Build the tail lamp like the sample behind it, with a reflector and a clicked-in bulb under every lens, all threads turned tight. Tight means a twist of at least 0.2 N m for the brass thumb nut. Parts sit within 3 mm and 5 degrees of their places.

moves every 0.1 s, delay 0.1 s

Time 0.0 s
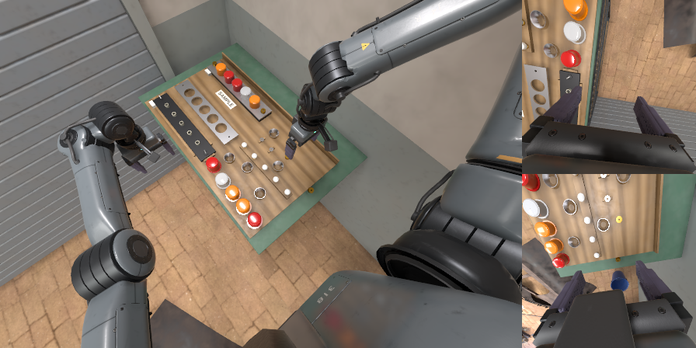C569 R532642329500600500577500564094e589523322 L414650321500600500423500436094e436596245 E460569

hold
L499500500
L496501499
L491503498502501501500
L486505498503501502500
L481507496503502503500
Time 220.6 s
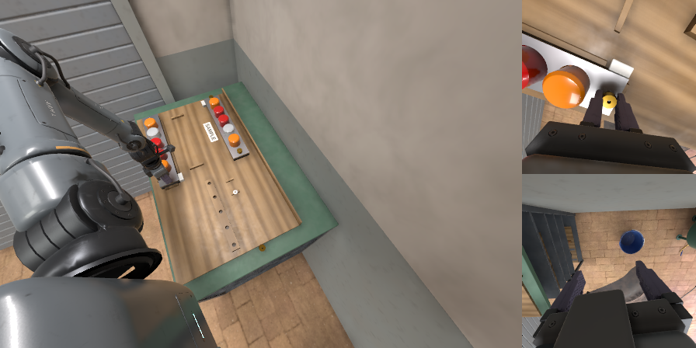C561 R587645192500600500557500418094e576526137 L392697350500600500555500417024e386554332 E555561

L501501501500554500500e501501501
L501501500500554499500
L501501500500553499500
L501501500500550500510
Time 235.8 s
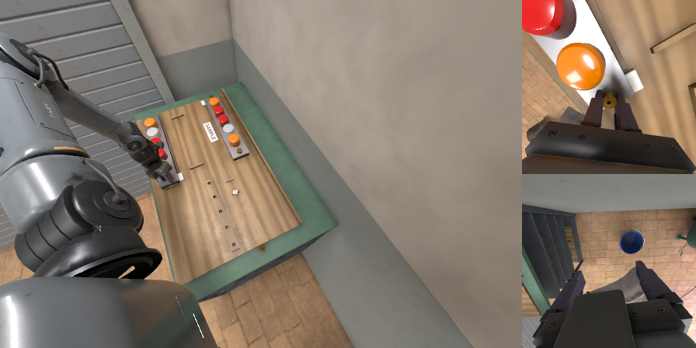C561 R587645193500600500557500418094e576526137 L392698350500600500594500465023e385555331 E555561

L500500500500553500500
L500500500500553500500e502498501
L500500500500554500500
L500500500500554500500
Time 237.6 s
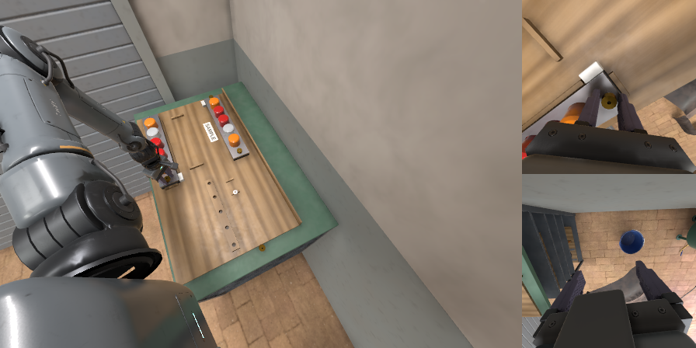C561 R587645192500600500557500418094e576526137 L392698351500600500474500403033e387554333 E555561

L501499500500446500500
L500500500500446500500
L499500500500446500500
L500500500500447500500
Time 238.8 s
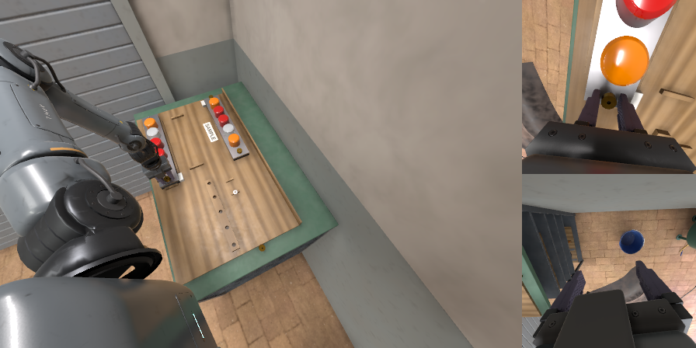C561 R587645193500600500557500418094e576526137 L392698350500600500580500560033e383556330 E555561

L499500499500446500500
L500500500500446500500e494502495
L500500500500446500500
L500500500500447500500
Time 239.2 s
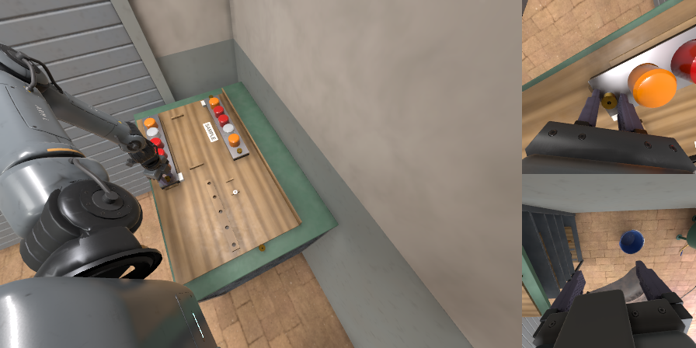C561 R587645193500600500557500418094e576526137 L392698350500600500509500600033e381557328 E555561

L500500500500447500500
L500500500500446500500
L500500500500446500500
L500500500500447500500e494504495
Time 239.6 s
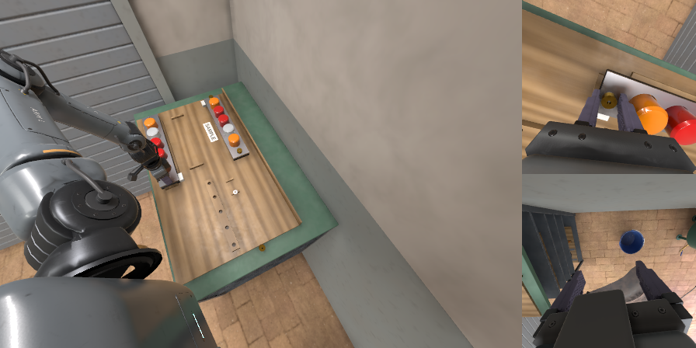C561 R587645193500600500557500418094e576526137 L392698350500600500433500574033e379557327 E555561

L500500501500447500500
L500500500500446500500
L500500500500446500500
L500500500500450499500
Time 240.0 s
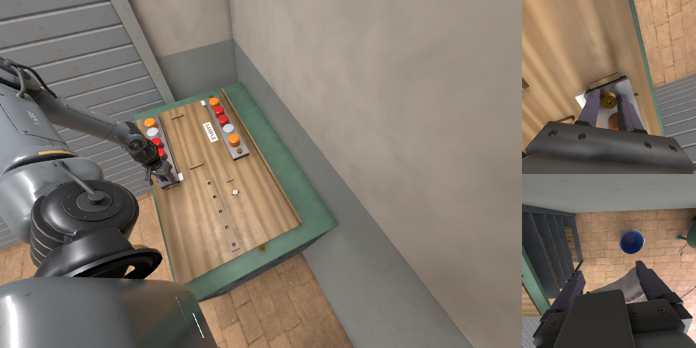C561 R587645193500600500557500418094e576526137 L392698351500600500400500501033e377559325 E555561

L500500500500469499500
L500500500500489500500
hold
L501500500500501500485
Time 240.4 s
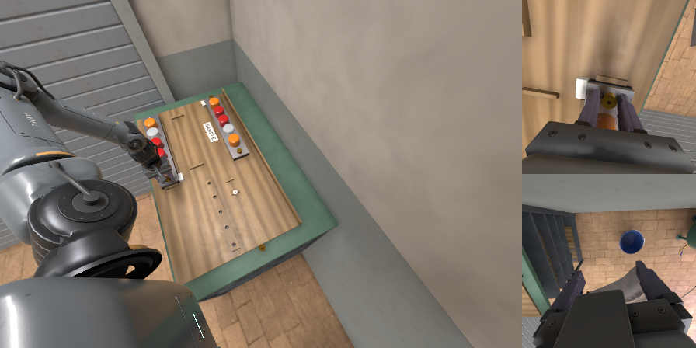C561 R587645193500600500557500418094e576526137 L392698350500600500411500454033e376559324 E555561

hold
L500500500
hold
hold
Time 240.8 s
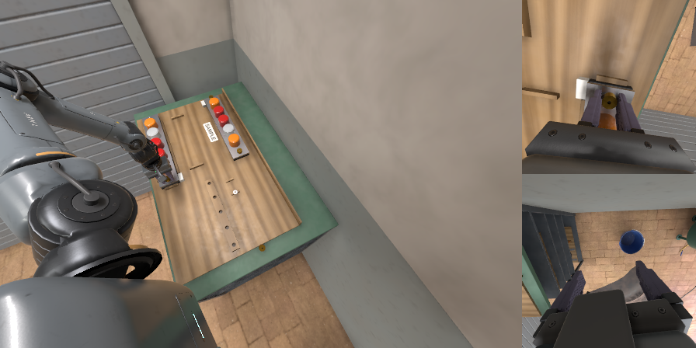C561 R587645193500600500557500418094e576526137 L392698350500600500411500454025e376559324 E555561

hold
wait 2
L500500500500523500500e500500500
L500500500500546500500
L500500500500553500500
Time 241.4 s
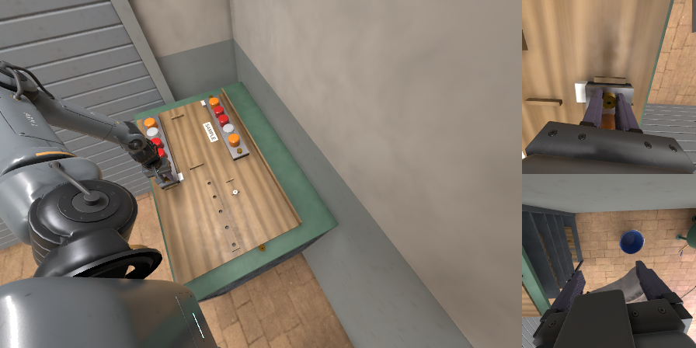C561 R587645192500600500557500418094e576526137 L392698350500600500403500477025e376559324 E555561

L500500500500553500500
L500500500500554500500
L500500500500554500500
L500500500500553500500e502500502
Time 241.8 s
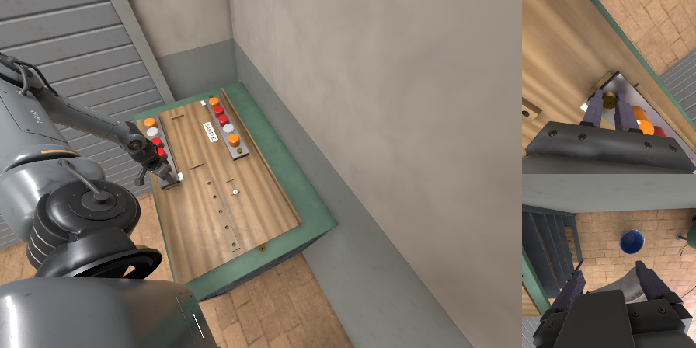C561 R587645193500600500557500418094e576526137 L392698350500600500417500556025e378558326 E555561

L500500500500554500500
L500500500500554500500
L500500500500554500500
L500500500500554500500
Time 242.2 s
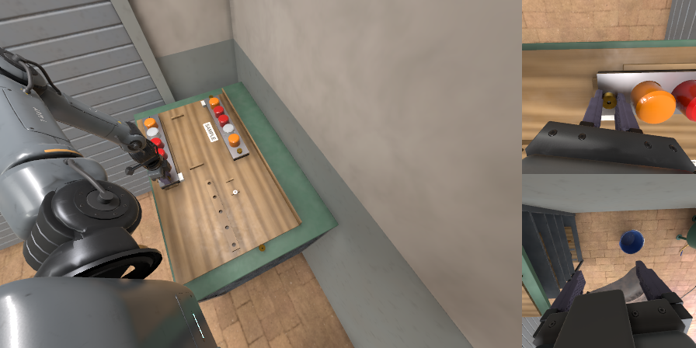C561 R587645193500600500557500418094e576526137 L392698350500600500485500599025e380557328 E555561

L500500500500554500500
L500500500500554500500
L500500500500553500500
L500500500500554500500
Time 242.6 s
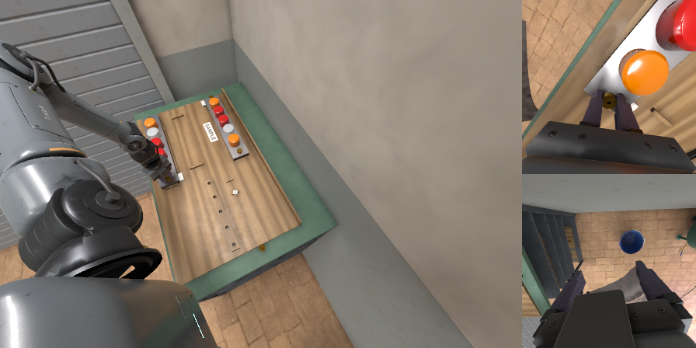C561 R587645193500600500557500418094e576526137 L392698350500600500563500578025e382556329 E555561

L500500500500554500500e502498501
L500500500500554500500
L500500500500554500500
L500500500500554500500
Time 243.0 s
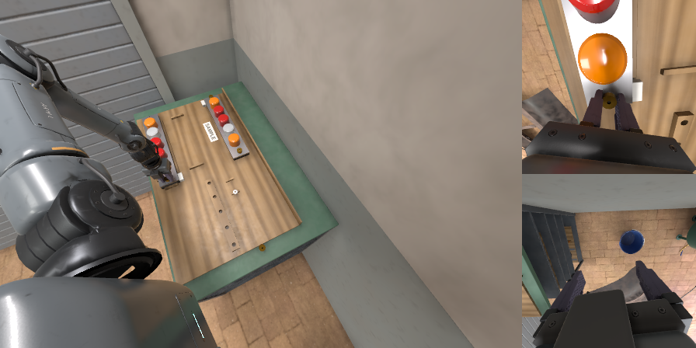C561 R587644192500600500557500418094e576526137 L392698350500600500600500506025e384555330 E555561

L500500500500554500500
L500500500500554500500
L500500500500554500500e501499501
L500500500500553500500
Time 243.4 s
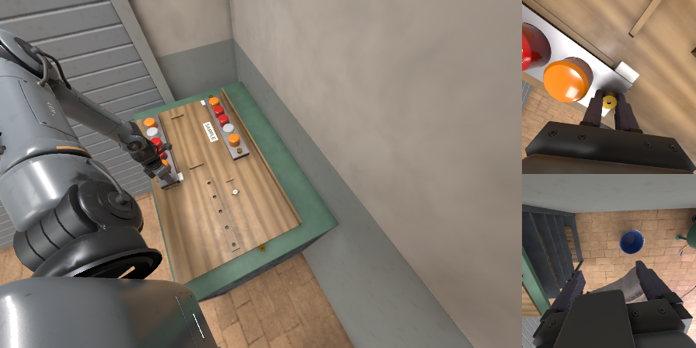C561 R587644193500600500557500418094e576526137 L392698350500600500572500430025e386555332 E555561

L500500500500553500500
L500500500500554500500
L500500500500554500500
L500500500500554500500
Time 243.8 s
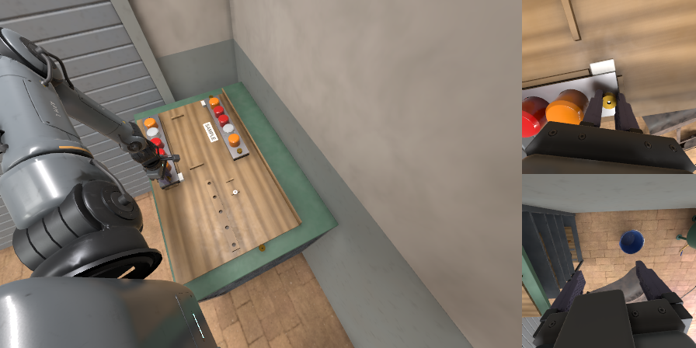C561 R587645193500600500557500418094e576526137 L392698350500600500498500400025e387555333 E555561

L500500500500550500510
L500500500500531500508
hold
hold
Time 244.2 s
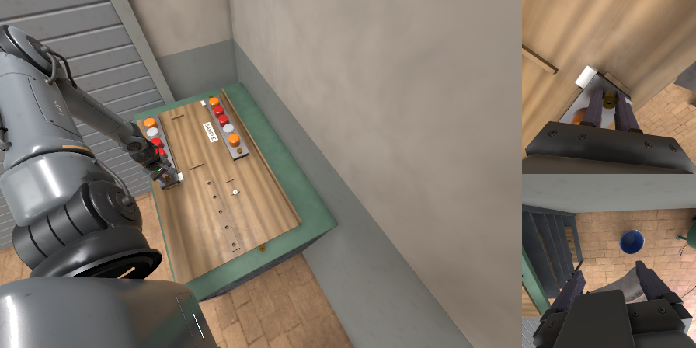C561 R587645193500600500557500418094e576526137 L392698350500600500443500418030e389554334 E555561

L500500500500500500500
hold
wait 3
L500500500500477500500
L500500500500454500500e493501495
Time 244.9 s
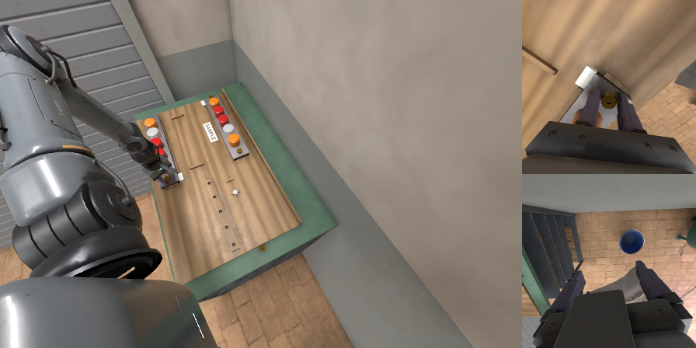C561 R587645193500600500557500418094e576526137 L392698350500600500442500418033e389554334 E555561

L500500500500447500500
L500500500500446500500
L500500500500446500500
L500500500500446500500
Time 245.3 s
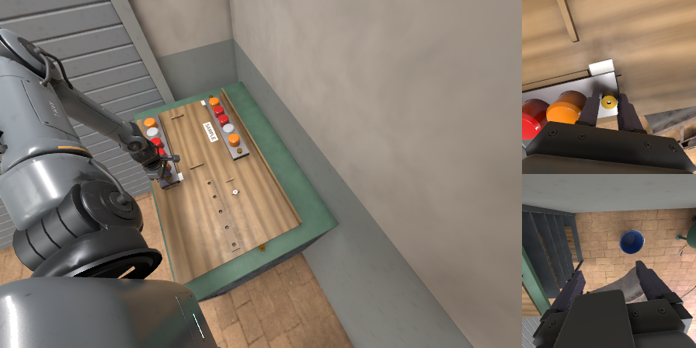C561 R587645193500600500557500418094e576526137 L392698350500600500515500401033e386555333 E555561

L500500500500447500500
L499500500500447500500
L500500500500446500500
L500500500500446500500
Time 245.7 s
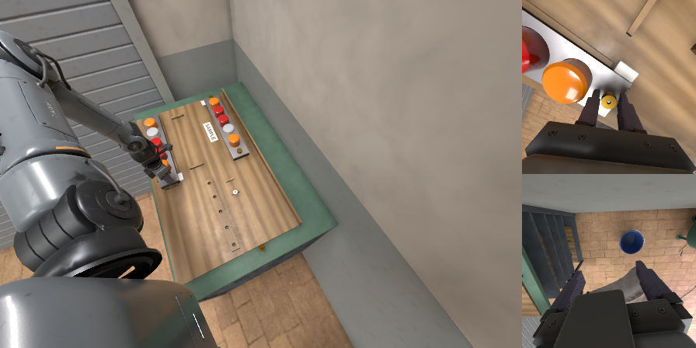C561 R587645193500600500557500418094e576526137 L392698350500600500583500444033e385555332 E555561

L500499500500446500500
L500499500500446500500e495502496
L500500500500447500500
L500500500500447500500
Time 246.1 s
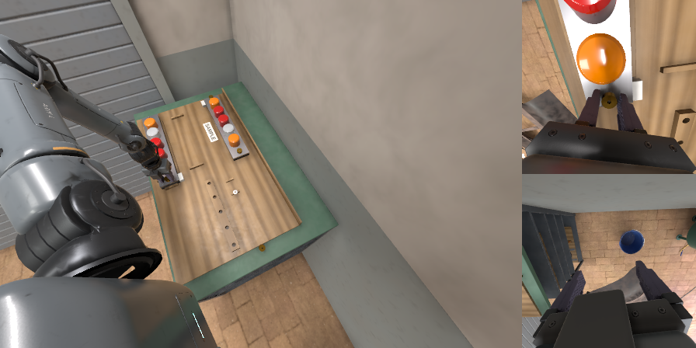C561 R587645193500600500557500418094e576526137 L392698350500600500597500524033e384555330 E555561

L500500500500446500500
L500500500500446500500
L500500500500446500500e495502496
L500500500500447500500
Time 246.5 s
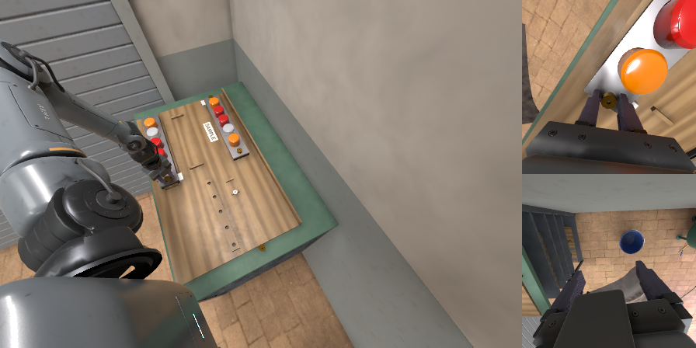C561 R587644192500600500557500418094e576526137 L392698351500600500548499588033e382556329 E555561

L501500500500447500500
L500500500499446500500
L499501500499446500500e495502496
L500500500500446500500
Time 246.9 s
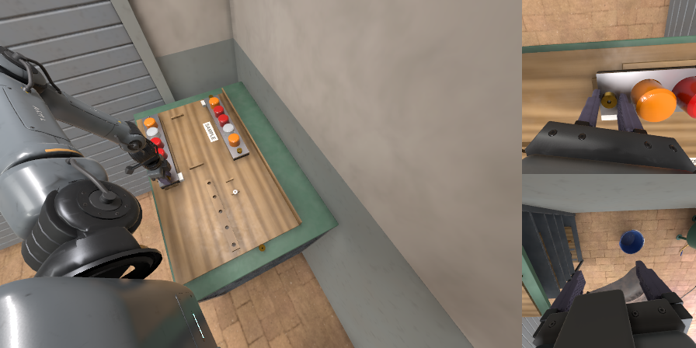C561 R587644193500600500557500418094e576526137 L392698350500600500468500595033e380557328 E555561

L500500500500446500500
L500500500500447500500
L500500500500447500500e494504495
L500500500500446500500
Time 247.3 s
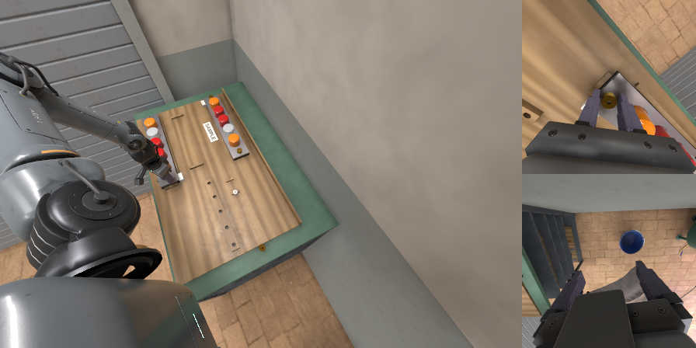C561 R587644193500600500557500418094e576526137 L392698351500600500409500541033e378558326 E555561

L500500500500446500500
L499500500500450500500
L500500500500469500500
L500500500500490500500
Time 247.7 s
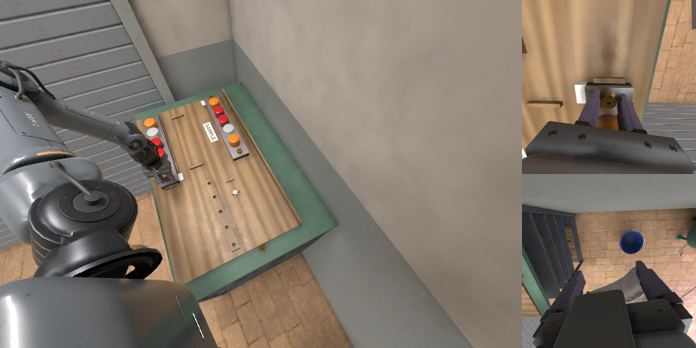C561 R587645193500600500557500418094e576526137 L392698350500600500407500462033e376559324 E555561

hold
L500500500500500500467
hold
hold
hold
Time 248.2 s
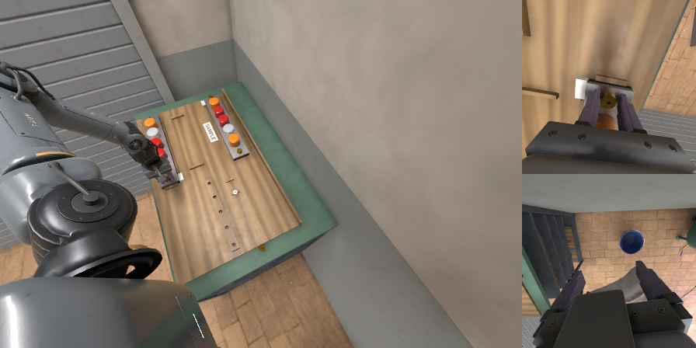C561 R587645193500600500557500418094e576526137 L392698350500600500411500454033e376560324 E555561

hold
hold
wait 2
L500500500500522500500
L500500500500543500500
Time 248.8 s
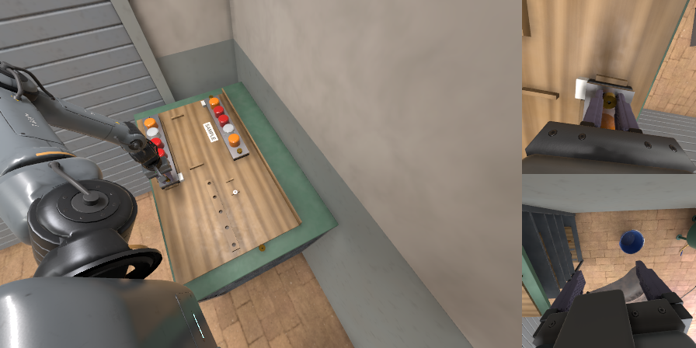C561 R587645193500600500557500418094e576526137 L392698350500600500411500454024e376560324 E555561

L500500500500549500500e503500503
L500500500500550500500
L500500500500550500500
L500500500500550500500
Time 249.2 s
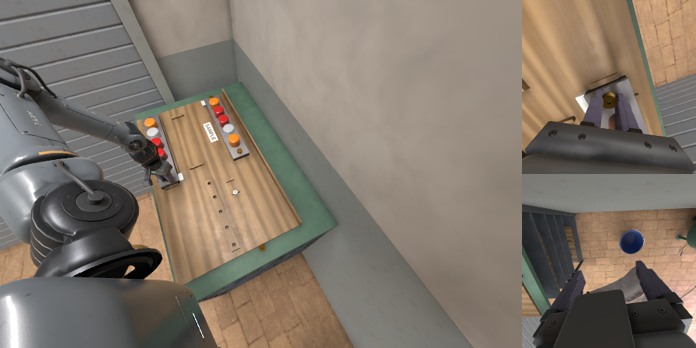C561 R587645192500600500557500418094e576526137 L392698350500600500403500523024e377559325 E555561

L500500500500550500500
L500500500500549500500
L500500500500550500500
L500500500500550500500
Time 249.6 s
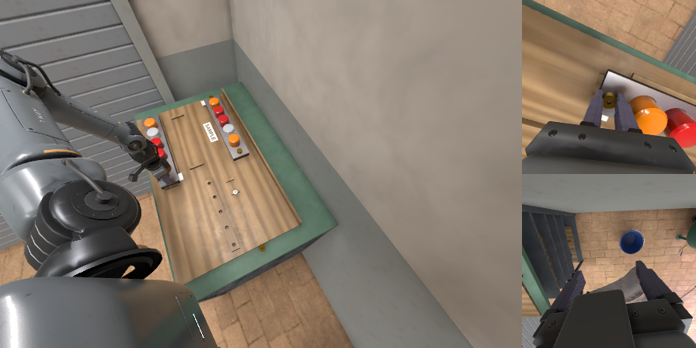C561 R587645193500600500557500418094e576526137 L392698350500600500446500584024e380557327 E555561

L500500500500550500500e501501501
L500500500500550500500
L500500500500550500500
L500500500500550500500
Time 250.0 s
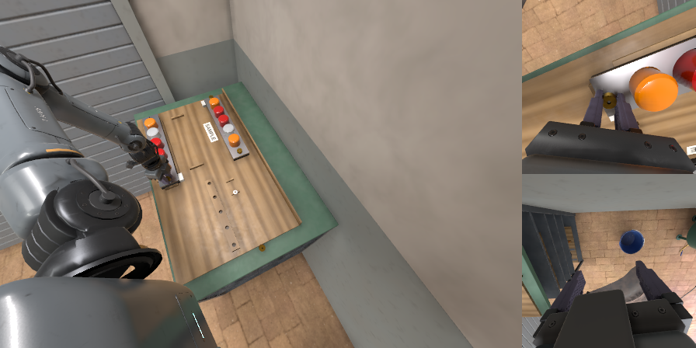C561 R587645192500600500557500418094e576526137 L392698350500600500520500598024e381557328 E555561

L500500500500550500500
L500500500500550500500
L500500500500550500500
L500500500500551500500
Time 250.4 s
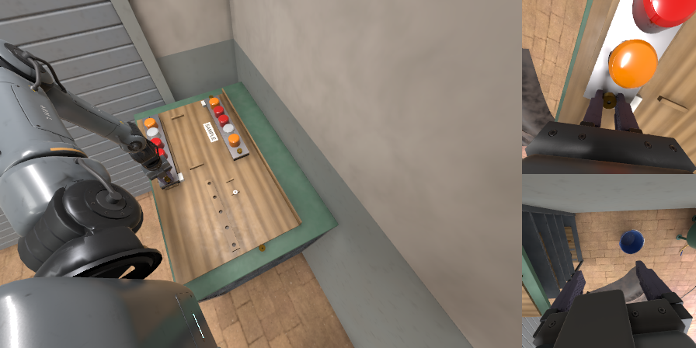C561 R587645193500600500557500418094e576526137 L392698350500600500582500557024e383556330 E555561

L500500500500551500500
L500500500500551500500
L500500500500551500500
L500500500500547500500e500500500
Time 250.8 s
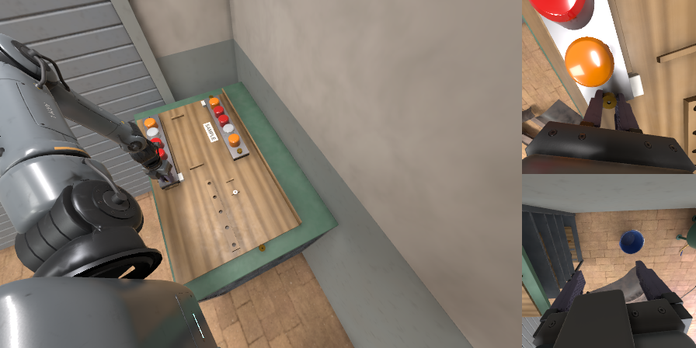C561 R587645193500600500557500418094e576526137 L392698350500600500599500484023e385556331 E555561

L500500500500529500500
L500500500500511500500
hold
hold
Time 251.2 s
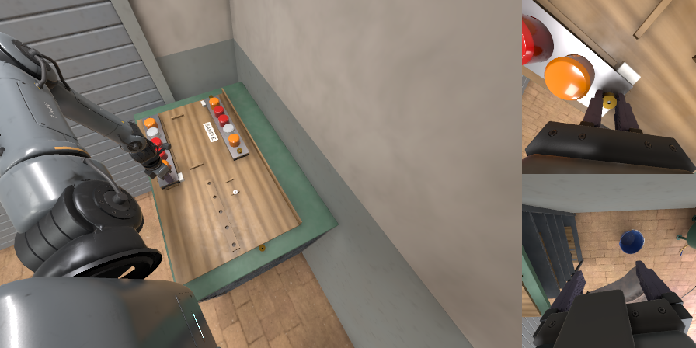C561 R587645193500600500557500418094e576526137 L392698350500600500583500443024e385555331 E555561

L500500500500516500500
L500500500500528500500
L500500500500520500500
hold
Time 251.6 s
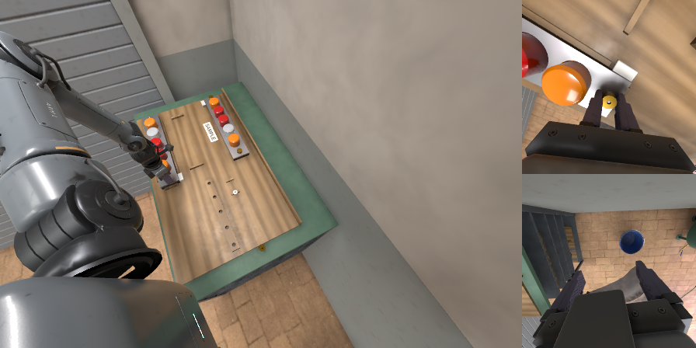C561 R587645193500600500557500418094e576526137 L392698350500600500569500428025e385555332 E555561

L500500500500502500500
hold
hold
L500500500500500500510
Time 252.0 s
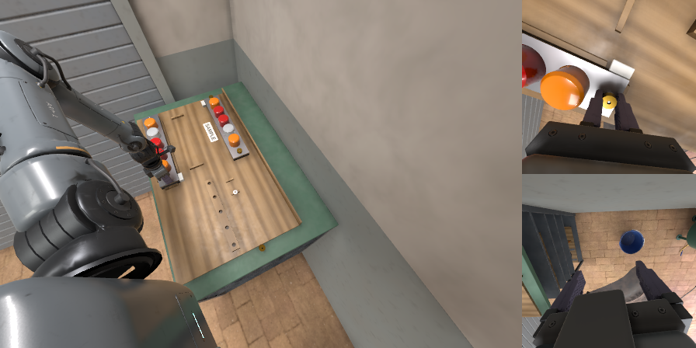C561 R587645193500600500557500418094e576526137 L392698350500600500564500423024e385555332 E555561

L500500500500500500508
hold
hold
hold
hold
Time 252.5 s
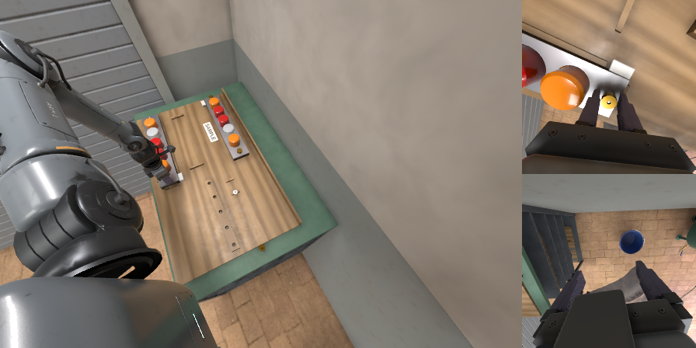C561 R587645193500600500557500418094e576526137 L392698350500600500564500423032e385555332 E555561

L500492500
L500478500
L499470502500500500540
L498470503500498500540
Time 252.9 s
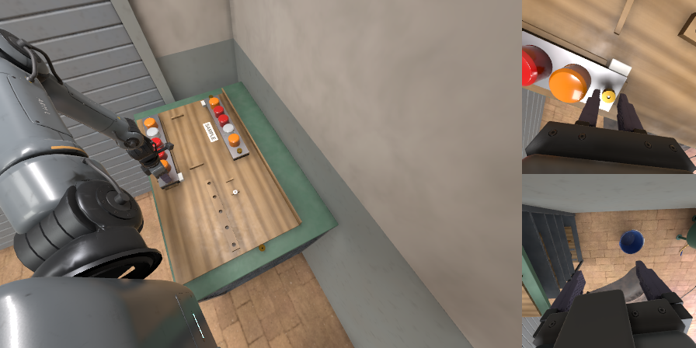C561 R587645193500600500557500418094e576526137 L392692351500600500564500423032e385551331 E555561

L497479507500494500540
L494491514500487499540
L491498519500483500540
L490500520500482500540
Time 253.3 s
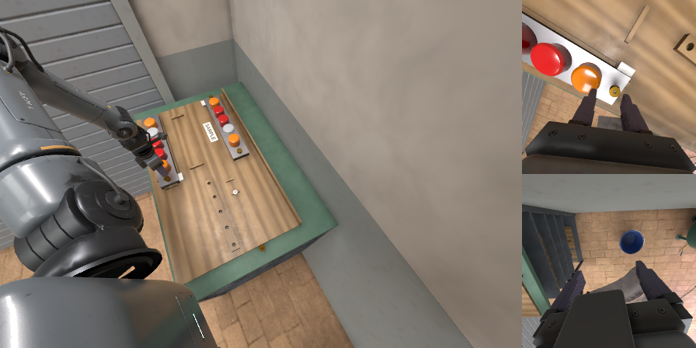C561 R587645193500600500557500418094e576526137 L390684355500600500574500433051e384544327 E555561

L490500521500481500536
L489500520500481500500
L490500520500482500500
L491500520500482500500
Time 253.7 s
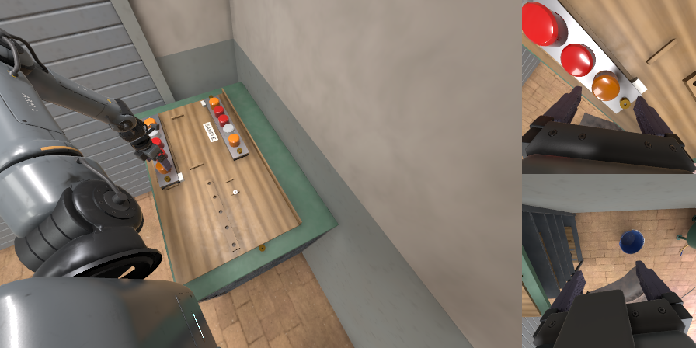C561 R587645193500600500557500418094e576526137 L385684364500600500590500457094e384547328 E555561

L490500521500482500500
L490500521500482500500
L490500520500482500500
L490500520500481500500
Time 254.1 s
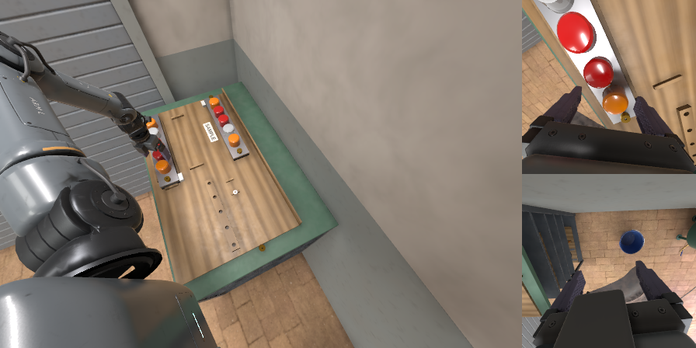C561 R587645193500600500557500418094e576526137 L381684373500600500599500484094e384551330 E555561

L490501520500481500500
L490500520500482501500
L491500520500482501500
L490501520501482500500
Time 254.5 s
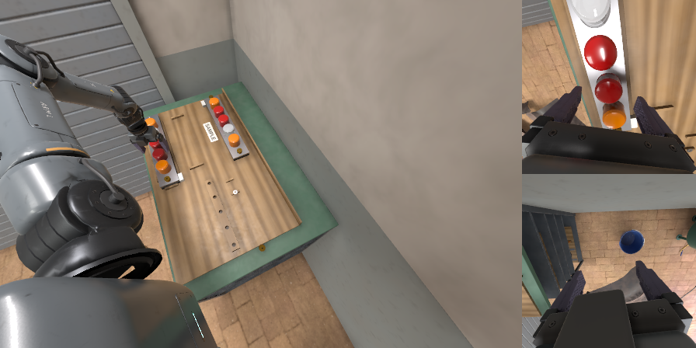C561 R587645193500600500557500418094e576526137 L377684382500600499599500513094e385556331 E555561

L490502520501482500500
L490502520500482500500
L491503520500485500500
L491505519500492500500
